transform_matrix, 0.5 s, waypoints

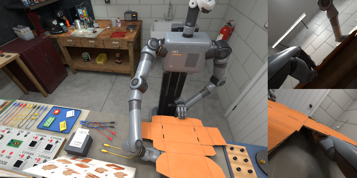R 652 -128 -21, 2 31 -95, 7 95 31, 28, tips 58 103 73, 33 142 97, 6 153 101, -22 144 97. L 351 27 2, 98 1 -19, -19 11 -97, 0, tips 18 -37 123, 24 -53 125, 6 -51 122, -13 -46 120. Base. Camera 920 -190 831, -70 -15 -70, -16 99 -4
right matrix: -0.998 0.067 0.022 0.652 0.070 0.950 0.305 -0.128 0.000 0.306 -0.952 -0.021; gripper: 0.028; thumb: 0.058 0.103 0.073; index: 0.033 0.142 0.097; middle: 0.006 0.153 0.101; ring: -0.022 0.144 0.097
left matrix: -0.009 -0.191 0.982 0.351 -0.993 0.115 0.014 0.027 -0.115 -0.975 -0.191 0.002; gripper: 0.000; thumb: 0.018 -0.037 0.123; index: 0.024 -0.053 0.125; middle: 0.006 -0.051 0.122; ring: -0.013 -0.046 0.120
base: 0.000 0.000 0.000

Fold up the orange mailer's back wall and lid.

right matrix: -0.998 0.067 0.022 0.652 0.071 0.950 0.304 -0.129 0.000 0.304 -0.953 -0.021
left matrix: -0.012 -0.201 0.980 0.351 -0.993 0.114 0.011 0.027 -0.114 -0.973 -0.201 0.002; gripper: 0.009; thumb: 0.018 -0.030 0.123; index: 0.025 -0.062 0.125; middle: 0.006 -0.059 0.123; ring: -0.013 -0.056 0.120
